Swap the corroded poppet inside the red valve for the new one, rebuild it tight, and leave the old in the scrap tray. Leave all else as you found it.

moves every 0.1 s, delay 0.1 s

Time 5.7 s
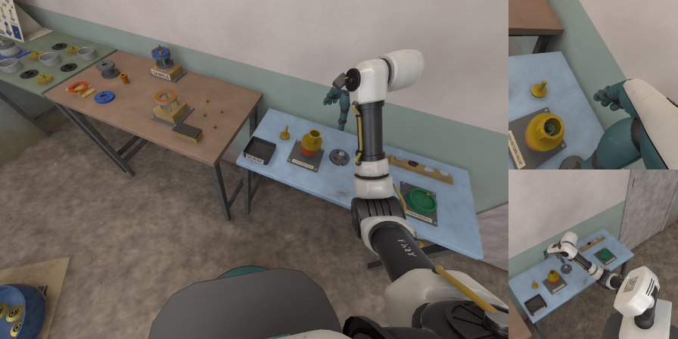C555 R547604381500600500470500596096t515488623i521606624m504606625r487607622l472604602e565607298 E483547

hold
hold
hold
hold
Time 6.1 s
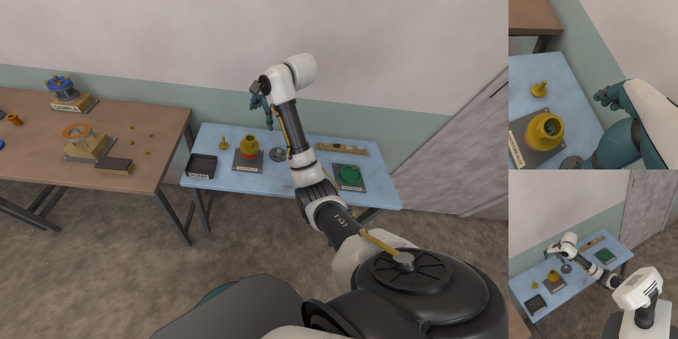C553 R513604387500600500450500587096t515488623i521606624m504606625r487607622l472604602e549607310 E470545

hold
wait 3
Ri501500500r500495501
Rm501500500r500472499l501485506
Ri502500500m502500500r501440477l505454502
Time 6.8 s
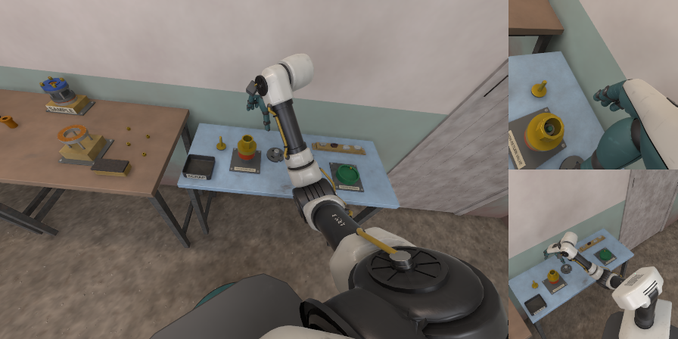C553 R513604387500600500450500586096t515488623i522605624m504606625r487597623l472601604e549607310 E470545

Rr502442452l507437477
Rr505468448l506454454
Rr502494469l504483458
Rr500500489l501499481
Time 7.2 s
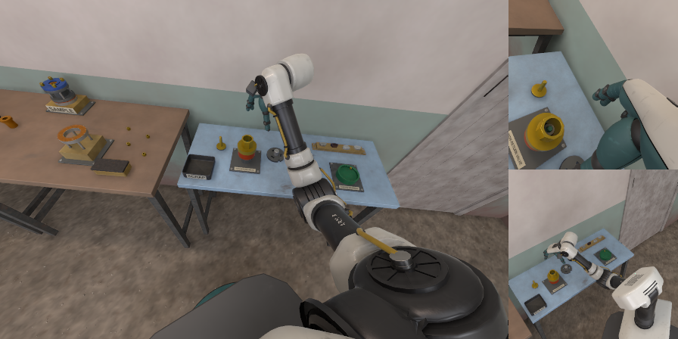C553 R513604387500600500450500586096t515488623i523606624m506606625r490540569l478537566e549607310 E470545

Rl500502495
R499499499500503500500t500509501i500488501m500491500r500500499l501501497
R498500498500509500500t500512501i500485501m500488500
R496501498500514500500t500514501i501487500m500488500
